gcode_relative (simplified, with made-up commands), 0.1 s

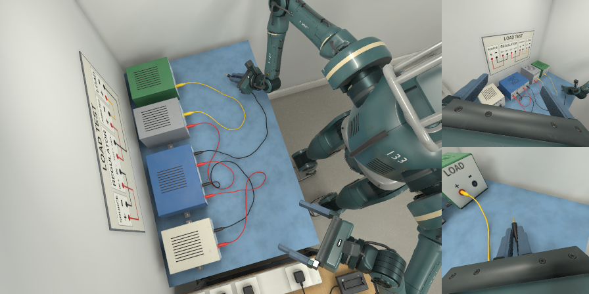R 281 -540 46, 43 -71 -57, -84 -54 3, 11. L 425 100 496, 58 -75 -30, -81 -56 -18, 110. Base. Camera 560 69 1291, -7 -27 -96, -90 43 -5

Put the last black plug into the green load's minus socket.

T1 G91 G1 X13.3 Y-10.3 Z5.5 A0.1 B0.2 C4.0 S0.0
